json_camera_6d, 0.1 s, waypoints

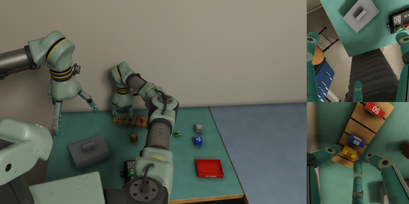R -135 65 1216, -6 75 65, -15 64 -75, 27, tips 0 -45 147, 9 5 147, -8 5 147. L -269 38 861, -6 75 65, 95 -15 26, 142, tips 0 82 147, 71 -41 147, -71 -41 147. Camera 903, 6 -75 -66
{"right": {"position": [-0.135, 0.065, 1.216], "rotation": [0.986, 0.146, -0.079, -0.155, 0.641, -0.752], "gripper": 0.027, "thumb": [0.000, -0.045, 0.147], "index": [0.009, 0.005, 0.147], "middle": [-0.008, 0.005, 0.147]}, "left": {"position": [-0.269, 0.038, 0.861], "rotation": [-0.299, -0.639, 0.709, 0.952, -0.153, 0.264], "gripper": 0.142, "thumb": [0.000, 0.082, 0.147], "index": [0.071, -0.041, 0.147], "middle": [-0.071, -0.041, 0.147]}}

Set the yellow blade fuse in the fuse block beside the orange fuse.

{"right": {"position": [-0.135, 0.074, 1.224], "rotation": [0.986, 0.148, -0.075, -0.153, 0.637, -0.755], "gripper": 0.026, "thumb": [0.000, -0.045, 0.147], "index": [0.009, 0.005, 0.146], "middle": [-0.009, 0.004, 0.147]}, "left": {"position": [-0.268, 0.038, 0.861], "rotation": [-0.299, -0.640, 0.708, 0.952, -0.154, 0.263], "gripper": 0.142, "thumb": [0.000, 0.082, 0.147], "index": [0.071, -0.041, 0.147], "middle": [-0.071, -0.041, 0.147]}}
